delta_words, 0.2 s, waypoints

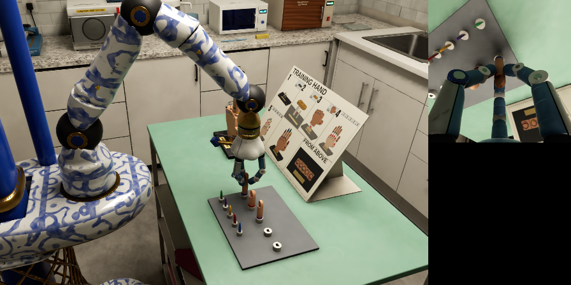R 94 639 858, 0 100 1, 66 -1 75, 12, tips 0 -14 146, 12 7 147, -12 7 146. Base. Camera 715, 0 52 86, 100 -1 0

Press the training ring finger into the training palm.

R up 1 close 12t500508496i488493493m510494495 B500500500
